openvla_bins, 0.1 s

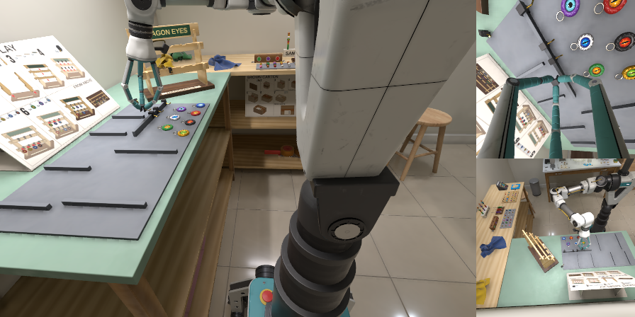R -309 -174 709, -23 78 58, 40 62 -67, 13, tips 0 -13 199, 10 6 198, -12 8 199. Base. Camera 1143, -5 -82 -58

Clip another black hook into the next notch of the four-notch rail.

129 119 132 128 134 132 0 128 128 128 128 128 128 128 128 128 128 128 128
